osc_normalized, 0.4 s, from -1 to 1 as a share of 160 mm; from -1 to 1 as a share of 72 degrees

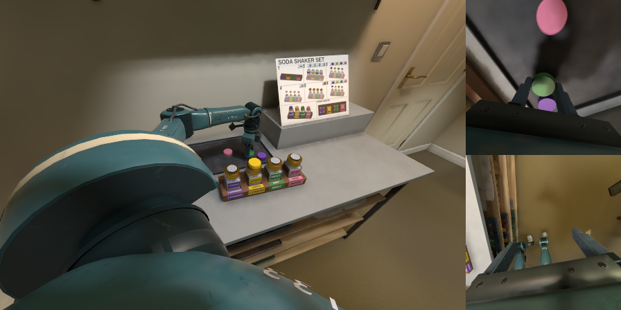R 516 -220 280, 0 0 -100, 0 -100 0, 110. L 492 494 38, 1 0 -100, 85 52 1, 45. Base. Head 54 40. Camera 80 69 510, 45 62 -64, 81 -59 0

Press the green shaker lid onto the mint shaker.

[0.000, 0.000, 0.000, 0.000, 0.000, 0.000, -1.00, -0.046, -0.144, 0.452, -0.005, 0.002, -0.001, 0.37, 0.000, 0.000, 0.000, 0.000, 0.000]
